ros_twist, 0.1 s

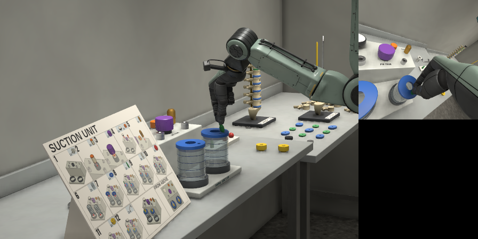R 489 -96 186, 5 -1 -100, 58 -82 3, 0, tips 19 44 150, 23 59 149, 8 53 82, -13 50 73. Base. Camera -27 1564 568, 35 -91 -22, -93 -35 -4

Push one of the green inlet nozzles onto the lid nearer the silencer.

twist: {linear: {x: -0.005, y: 0.003, z: 0.058}, angular: {x: 0.00, y: 0.00, z: 0.00}}
gripper: {position: 0.000}
thumb: {thumb_x: 0.000, thumb_y: 0.000, thumb_z: 0.000}
index: {index_x: 0.000, index_y: 0.000, index_z: 0.000}
middle: {middle_x: 0.000, middle_y: 0.000, middle_z: 0.000}
ring: {ring_x: 0.000, ring_y: 0.000, ring_z: 0.000}
cmd_vel: {linear: {x: 0.000, y: 0.000}, angular: {z: 0.00}}
